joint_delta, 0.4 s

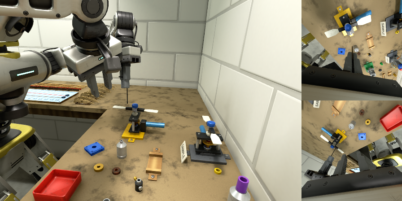R joints 136 45 -120 98 -32 74 78, 407 -122 1094, -9 51 -85, -61 -71 -36, 30. L joints 116 26 -92 92 116 -86 -64, 436 35 1064, 4 -22 -97, 75 -64 18, 2. Torso joints 345. Base. Camera 553 -536 1210, -5 94 -33, 100 6 3

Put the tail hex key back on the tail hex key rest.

R508494464486614446776497 L423619583660469664317498
